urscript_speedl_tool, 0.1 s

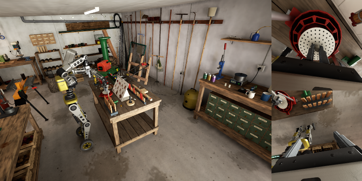R -590 561 1452, 0 100 0, 52 0 -86, 110. L -536 1016 1867, 0 100 0, 86 0 -52, 16. Base. Camera 1878, -2 48 88, 100 5 0

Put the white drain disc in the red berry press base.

speedl(in_tool([0.000, 0.000, 0.000, 0.00, 0.00, 0.00]), a=5) # right
rq_move(0) # right
speedl(in_tool([0.018, -0.014, 0.021, 0.00, 0.00, 0.00]), a=5) # left
rq_move(255) # left
set_base([0.000, 0.000, 0.00])
